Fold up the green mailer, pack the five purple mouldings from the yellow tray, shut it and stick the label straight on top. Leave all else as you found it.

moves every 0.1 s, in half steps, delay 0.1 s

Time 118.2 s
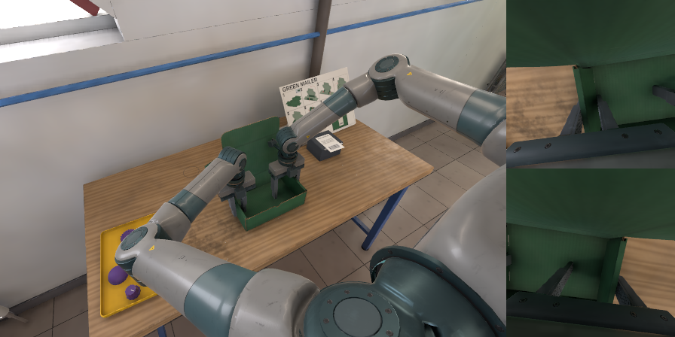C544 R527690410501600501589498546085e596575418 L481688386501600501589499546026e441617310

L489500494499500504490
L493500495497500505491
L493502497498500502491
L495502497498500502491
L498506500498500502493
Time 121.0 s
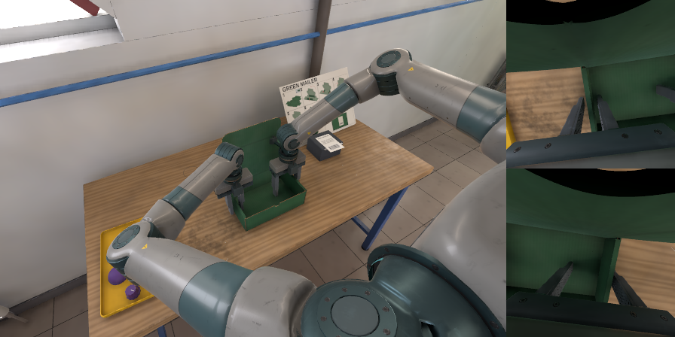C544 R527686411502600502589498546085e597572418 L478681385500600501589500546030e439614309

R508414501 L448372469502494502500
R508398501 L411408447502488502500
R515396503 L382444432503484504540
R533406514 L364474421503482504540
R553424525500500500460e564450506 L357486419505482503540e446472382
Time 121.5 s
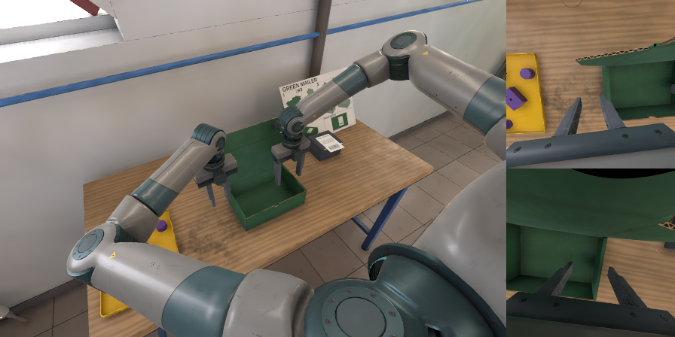C544 R529669412502600502589498546085e602561419 L464661378498600503585500552059e430603302

R576448537498500500460e581464509 L355490419505480503520e449468379
R591466542498500500466e591476510 L355492419505480505500
R598478547e597486509 L355492419505480505500
R600484547498500500500e599492506 L355492417505480505500
R600486549e596494503 L355492417505482505500
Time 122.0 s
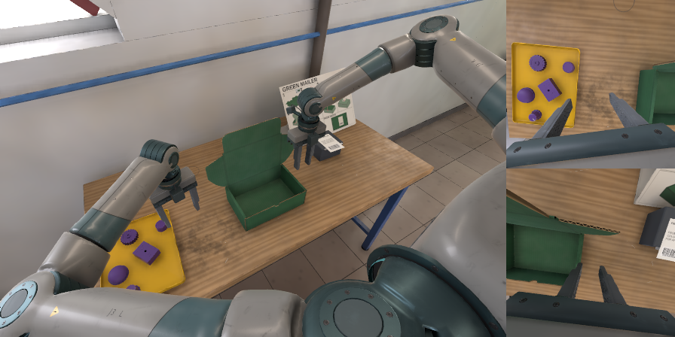C544 R544660419501600501589499546041e618553421 L435660362495600506578500563090e420597277

R600488549498500500500 L355490417505482505500
R600488549 L355490417505480505500
R596488545 L362492422505482505500
R571490534 L398492444503486504500
L443494466
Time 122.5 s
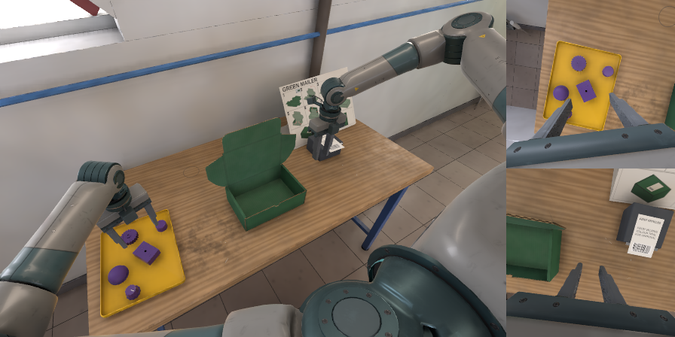C544 R563657429500600500589500546041e638552421 L407658346492599508569499572090e417591257

R516498507500500500500
hold
hold
hold
hold
hold
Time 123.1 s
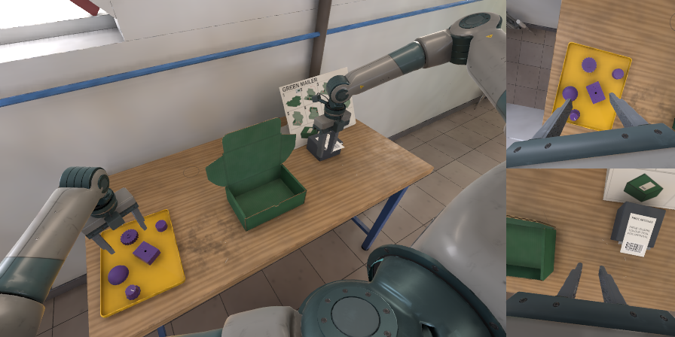C544 R566657431501600500589500546041e642552420 L402658343491599508568500574090e417590253

R504500497 L504498497
hold
hold
R504500499
L504498499
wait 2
L509534506500486500482
L513568514500472502500
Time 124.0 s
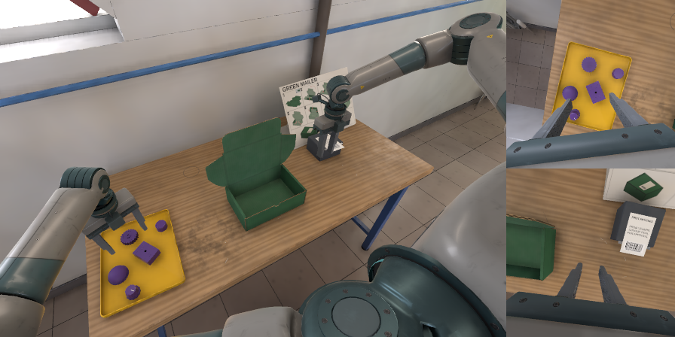C544 R566657431501600500589499546041e643552420 L402658343491599508568500574090e417590253

L518600519500462502500
L516604521500460502500
L515578516500470500500
L510544508
R504498497
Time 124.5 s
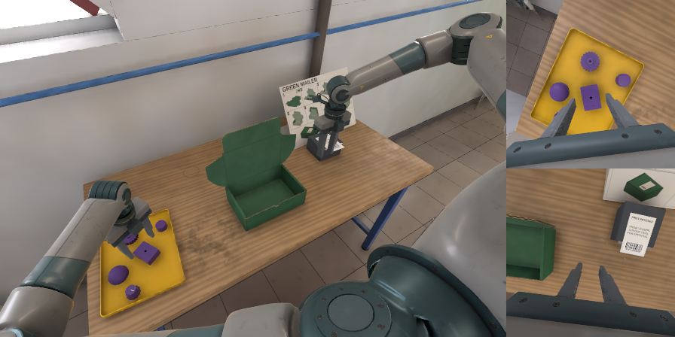C544 R566657431501600500589499546041e643552420 L405675347490599506549500587072e419598258

hold
hold
hold
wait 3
L500496498
hold
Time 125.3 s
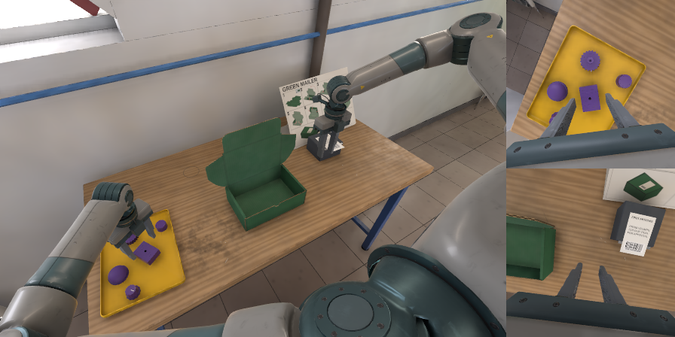C544 R567657431501600500589499546041e643552420 L405677347489599506548500588072e419599259

hold
hold
L502498500
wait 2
L502518500502498502500
L500540498502496502500e504512509
L500558498
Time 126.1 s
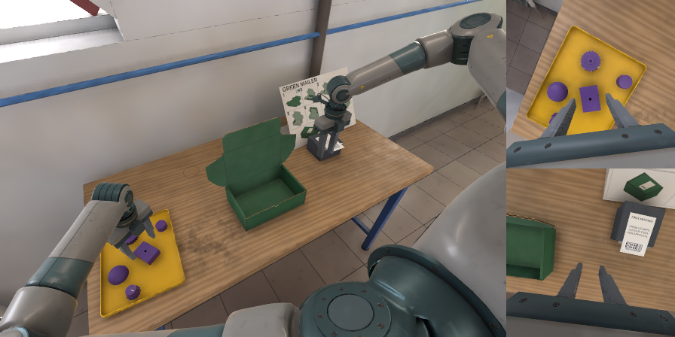C544 R567657431501600500589499546041e643552420 L405678347489599506548500588072e419599259

L500560498500498500500
L502548500
L502532500
hold
hold
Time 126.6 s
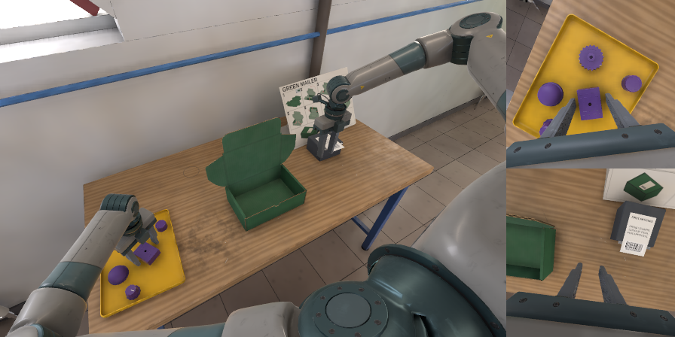C544 R567657431501600500589499546041e643552420 L404688347489599506547500589072e420603260

L502500498
L502500500500500500460
L502498500500500500460
L502498500500500500460
L502496500500500500460
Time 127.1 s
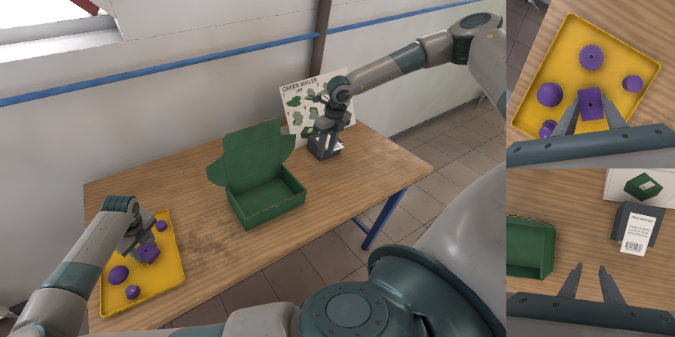C544 R567657431501600500589499546041e643552420 L404689347489599506547500588050e420603260

L502496500500500500490
L502496500500500500490
L502498498500500502490
hold
L502498498
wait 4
L504444501
